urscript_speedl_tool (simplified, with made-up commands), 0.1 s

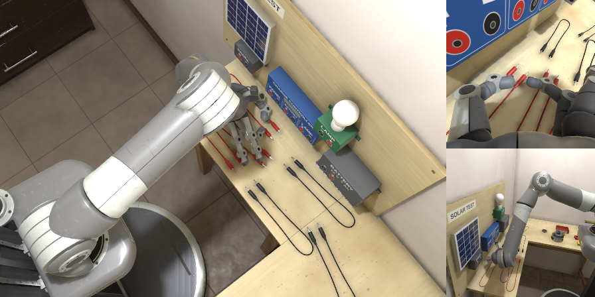R 121 1348 499, 72 62 -31, -27 -16 -95, 21, tips 0 -23 158, 30 124 157, 0 21 160, -30 124 157. Base. Camera 1388, 0 95 30, 100 0 0

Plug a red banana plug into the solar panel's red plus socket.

speedl(in_tool([0.000, 0.000, 0.000, 0.00, 0.00, 0.00]), a=5)
rq_move(220)
set_thumb([0.000, 0.000, 0.000])
set_index([0.000, 0.000, 0.000])
set_middle([0.000, 0.000, 0.000])
set_ring([0.000, 0.000, 0.000])
set_base([0.000, 0.000, 0.00])
